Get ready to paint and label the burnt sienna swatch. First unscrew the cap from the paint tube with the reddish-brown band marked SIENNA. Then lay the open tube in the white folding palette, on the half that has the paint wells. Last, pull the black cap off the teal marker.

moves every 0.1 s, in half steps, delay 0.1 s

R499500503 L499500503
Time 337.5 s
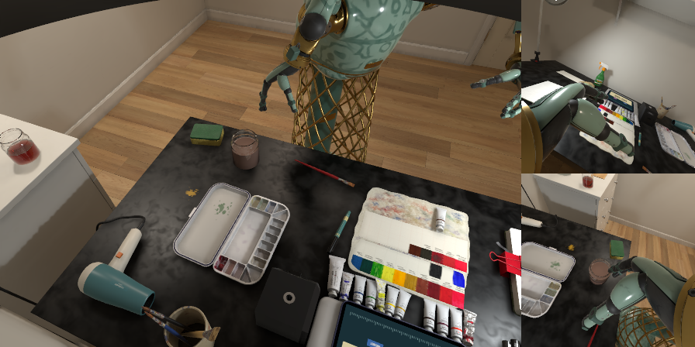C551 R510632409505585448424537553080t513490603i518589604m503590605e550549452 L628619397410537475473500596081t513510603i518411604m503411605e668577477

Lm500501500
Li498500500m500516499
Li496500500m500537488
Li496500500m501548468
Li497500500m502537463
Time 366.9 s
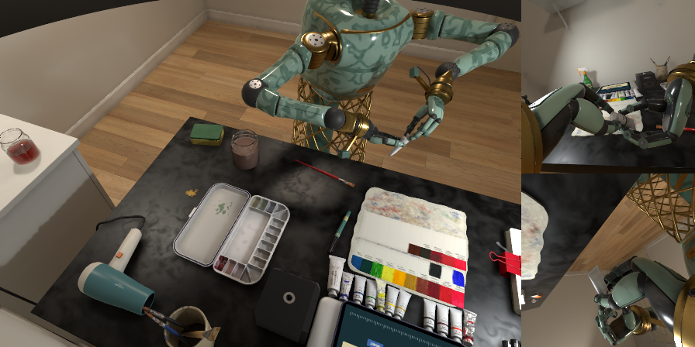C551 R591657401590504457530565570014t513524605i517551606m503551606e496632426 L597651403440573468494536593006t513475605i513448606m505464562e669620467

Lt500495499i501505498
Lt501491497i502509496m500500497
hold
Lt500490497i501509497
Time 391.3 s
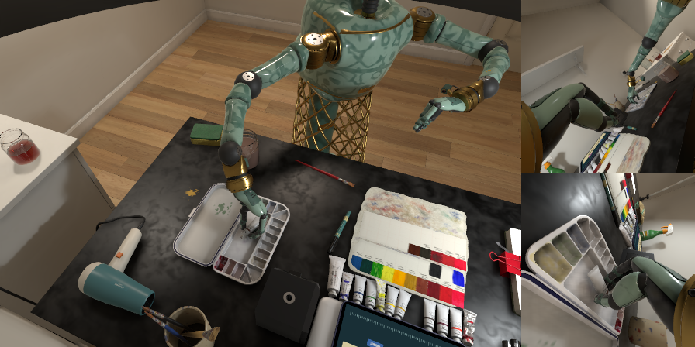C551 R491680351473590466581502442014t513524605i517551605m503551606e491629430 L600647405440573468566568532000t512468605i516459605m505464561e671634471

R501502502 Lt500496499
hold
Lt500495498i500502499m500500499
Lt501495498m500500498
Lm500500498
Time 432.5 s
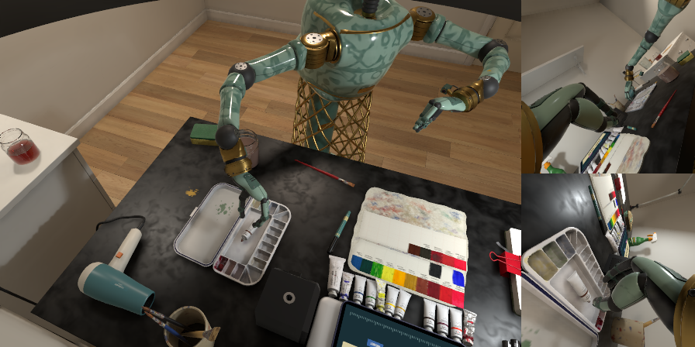C551 R491669353476587457583495445029t513518605i518561605m503560605e487627437 L600647405440573468566568532000t512468604i516459605m505464558e671634471

L541506521503500500500t500505500i499491502m500500502
L567516534520496500500t500514500i498481502m500500503
L587528544537494499500t500516500i499478501m500500504
L592536548544492499500t500512500i498483500
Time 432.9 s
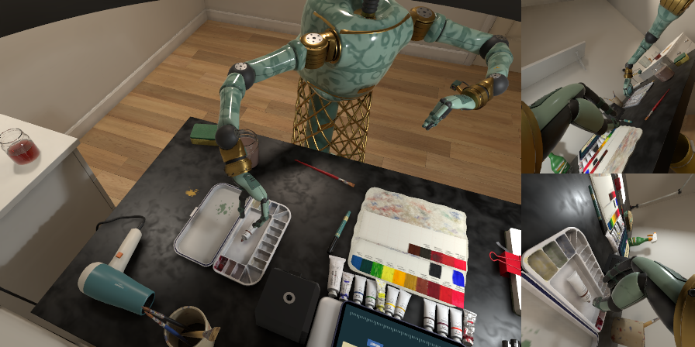C551 R492669353476587456583495445029t513518605i518561605m503560605e487627437 L611649410440576474565565540005t512475604i515450607m505464561e674634477

L591544549549490498500
L589550547551490494500t501501500i499497499
L587554547551490491500i500500499
L585556548551488488500i500501499
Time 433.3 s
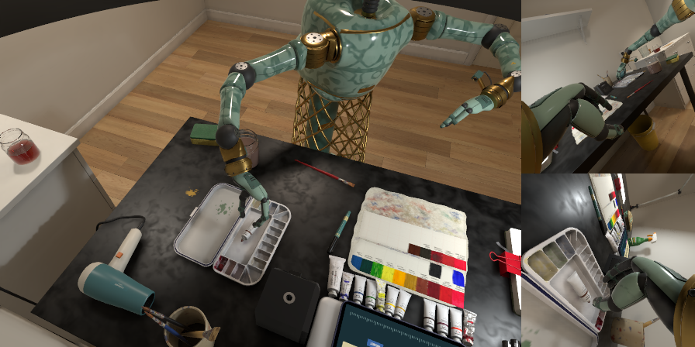C551 R492669353476587456583495445029t513518605i518561605m503560605e487627437 L633661422444583502562540567020t512483604i513438606m505464563e679630489

L583560549553488484500t500499500
L581562549553488480500t500499500i499501500
L579564547553488477500
L579566547555486473500t500499500
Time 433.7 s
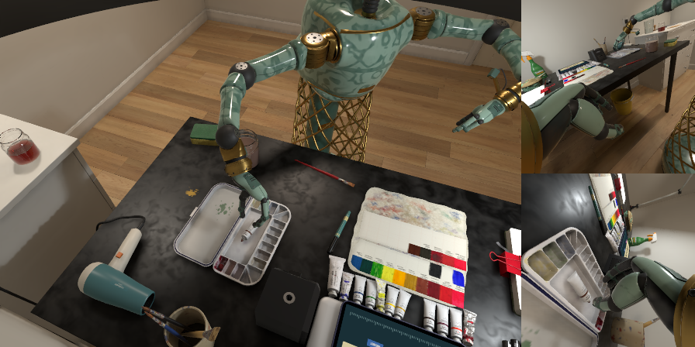C551 R492669353476587456583495445029t513518605i518561605m503560605e487627437 L649672432452584526558508581018t513482604i513439606m505464563e679629491

L575566545557486469500t500499500i500501500
L567560541556488464500t500499500
L555552536549490462500e491508462
L536534523538492468500
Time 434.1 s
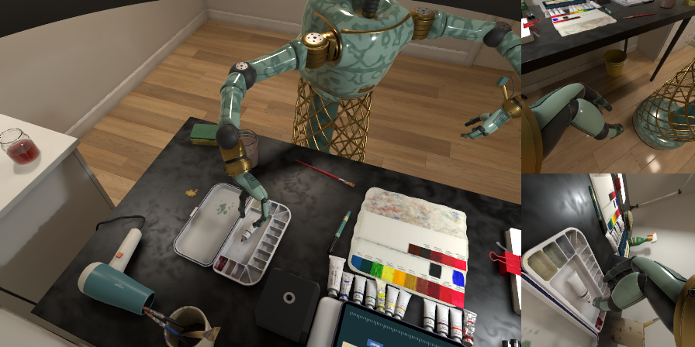C551 R492669353476587457583495445029t513518605i518561605m503560605e487627436 L664685442466576555547462580017t513482604i513440606m505464563e678629487

L517518512526496478500
L506508505511498489500
L502502503502500496500
hold
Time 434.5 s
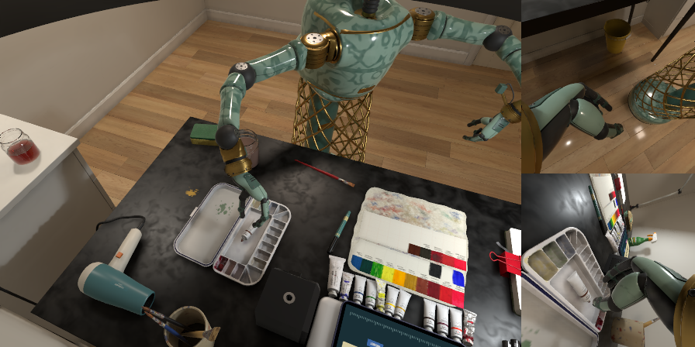C551 R492669353476587457583495445029t513518605i518561605m503560605e487627437 L668689444474570566538444574017t513481604i513440606m505464563e677629482

hold
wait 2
L498502501
hold
L498502501
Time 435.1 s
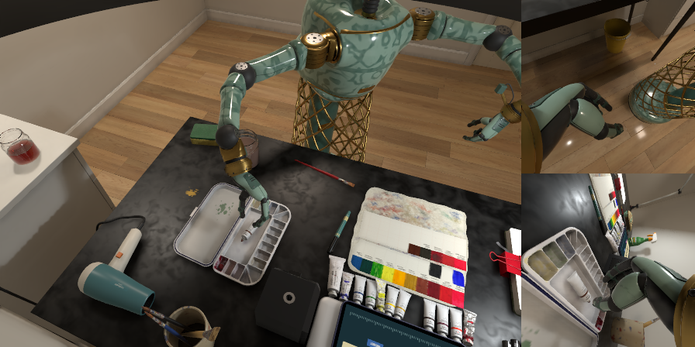C551 R492669353476587457583495445029t513518605i518561605m503560605e487627437 L668689444475570566538444574017t513481604i513440606m505464563e677629482

hold
hold
hold
E493498
E474492
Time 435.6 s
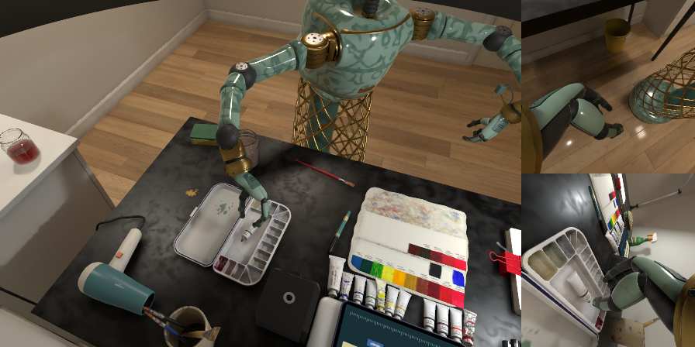C551 R492669353476587457583495445029t513518605i518561605m503560605e487627437 L668689444475570566538444574017t513481604i513440606m505464563e677629482

E444483
E412474
E383465
E362458
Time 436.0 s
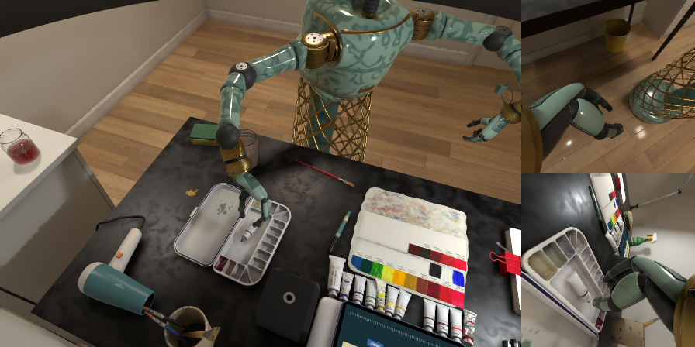C551 R492669353476587457583495445029t513518605i518561605m503560605e487627437 L668689444475570566538444574017t513481604i513440606m505464563e677629482

E351455
E350455
E360458
E380464
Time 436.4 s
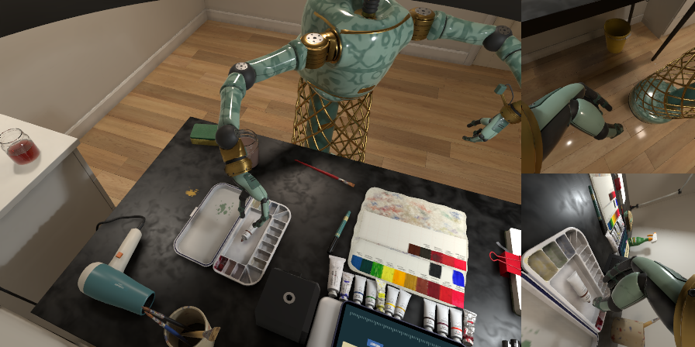C551 R492669353476587457583495445029t513518605i518561605m503560605e487627437 L668689444475570566538444574017t513481604i513440606m505464563e677629482

E409472
E443482
hold
hold
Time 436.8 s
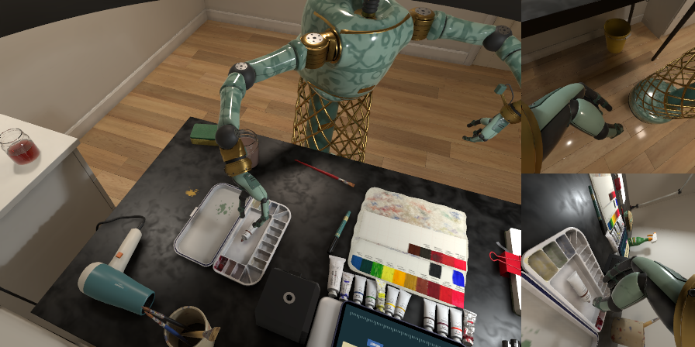C551 R492669353476587457583495445029t513518605i518561605m503560605e487627437 L668689444475571566538444574017t513481604i513440606m505464563e677629482

hold
hold
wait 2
R508494514501500502500
R516488530502498506500
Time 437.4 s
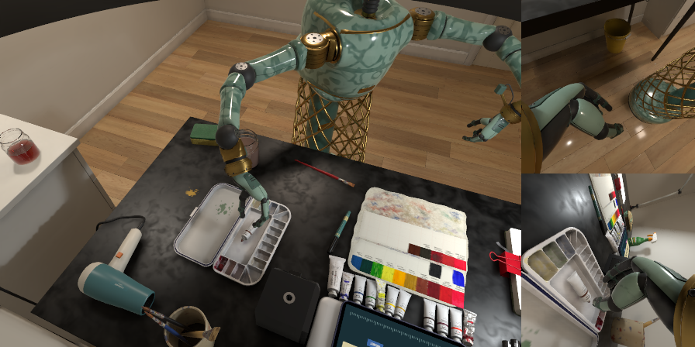C551 R492669353476587457583495445029t513518605i518561605m503560605e486626438 L668689444475570566538444574017t513481604i513440606m505464563e677629482

R531478554506494510500
R544472577512492514500
R554470595518490518500
R559472603524490521500
